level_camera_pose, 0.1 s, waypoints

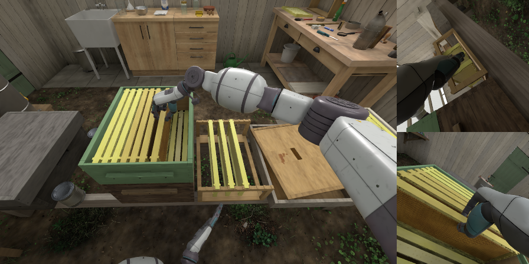R -170 510 539, -25 97 -1, -97 -25 -2, 7, tips 22 39 152, 24 77 154, 9 56 78. L -18 838 218, -33 3 94, -94 -7 -33, 35, tips 72 -128 92, 37 -177 120, 6 -190 126. Base. Head 0 49. Camera 1419, 0 75 66, 100 0 0
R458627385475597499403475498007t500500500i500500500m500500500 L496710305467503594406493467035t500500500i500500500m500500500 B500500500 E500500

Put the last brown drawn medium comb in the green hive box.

R458627385475597499403475498009t500499500i500501500m500499501 L495709304467504594406493467035 B500501500 E499500
